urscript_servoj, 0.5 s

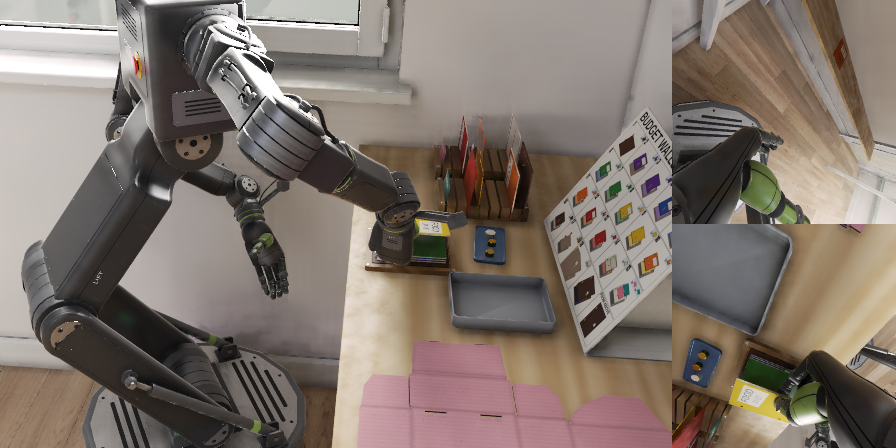R joints 66 100 -105 120 -67 28 -54, 333 -334 850, 61 74 -27, -24 -15 -96, 0, tips 15 40 124, 16 53 126, 7 45 62, -11 43 56, -22 42 51. L joints -19 8 -19 81 67 -59 32, 175 -23 607, -40 -91 -8, -52 16 84, 96, tips 15 12 123, 21 -106 124, 4 -106 125, -13 -107 122, -28 -104 102. Torso joints 412. Base. Camera -338 -1427 1616, 37 78 -51, 91 -41 3
servoj([1.1600, 1.7391, -1.8393, 2.0935, -1.1769, 0.4826, -0.9361]) # right
rq_move(255) # right
set_thumb([0.015, 0.040, 0.124]) # right
set_index([0.016, 0.053, 0.126]) # right
set_middle([0.007, 0.045, 0.062]) # right
set_ring([-0.011, 0.043, 0.056]) # right
set_little([-0.022, 0.042, 0.051]) # right
servoj([-0.3267, 0.1475, -0.3311, 1.4051, 1.1759, -1.0231, 0.5641]) # left
rq_move(0) # left
set_thumb([0.015, 0.012, 0.123]) # left
set_index([0.021, -0.106, 0.124]) # left
set_middle([0.004, -0.106, 0.125]) # left
set_ring([-0.013, -0.107, 0.122]) # left
set_little([-0.028, -0.104, 0.102]) # left
set_torso([0.412])
set_base([0.000, 0.000, 0.0000])

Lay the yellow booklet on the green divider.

servoj([1.1478, 1.7198, -1.8534, 2.0829, -1.1787, 0.4544, -0.9427]) # right
set_thumb([0.017, 0.052, 0.119]) # right
set_index([0.019, 0.040, 0.121]) # right
set_ring([-0.011, 0.043, 0.055]) # right
set_little([-0.021, 0.042, 0.051]) # right
